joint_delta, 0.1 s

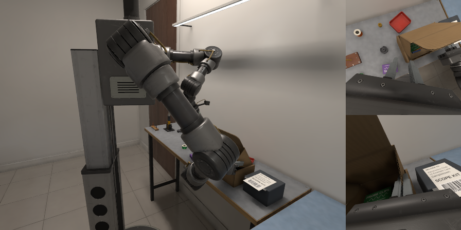R joints 40 18 -123 82 75 -37 -128, 521 -73 108, 93 31 -20, 31 -95 -6, 2. L joints 92 -2 -135 133 -72 -53 36, 399 117 198, 48 -9 -87, -20 -98 -1, 29. Torso joints 888. Base. Camera 129 -795 543, 10 96 -26, 99 -10 1

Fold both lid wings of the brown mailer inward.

R499498500498505501495498 L511630564537556506249500 B500500500
